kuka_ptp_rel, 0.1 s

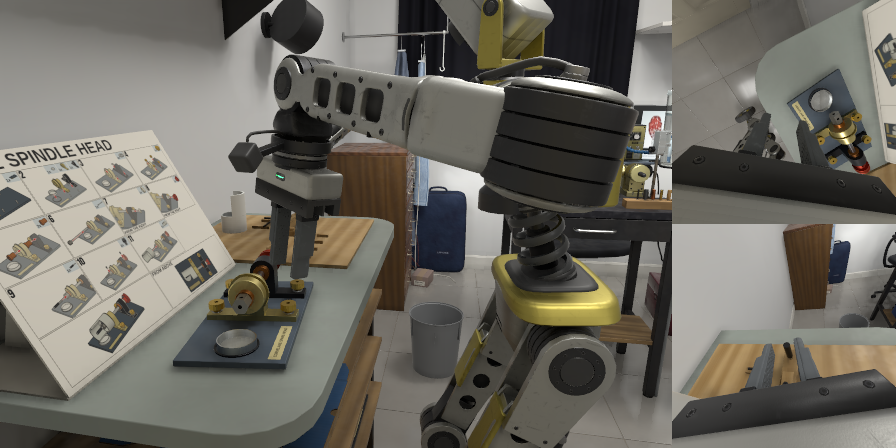R joints 101 40 -132 86 -129 97 133, 516 -450 965, 15 -89 -44, -99 -17 0, 28. L joints 100 82 -88 128 -88 92 92, 352 320 1030, 15 0 -99, 71 -69 11, 37. Torso joints 425. Base. Camera 216 874 1229, 13 -96 -26, -99 -13 -2

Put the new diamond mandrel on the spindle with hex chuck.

R: PTP_REL {A1 -0.16, A2 0.18, A3 0.05, A4 -0.10, A5 -0.21, A6 -0.15, A7 -0.06}
L: PTP_REL {A1 -0.10, A2 0.01, A3 -0.08, A4 0.05, A5 -0.13, A6 -0.13, A7 0.03}
SET_torso({t1 0.9})
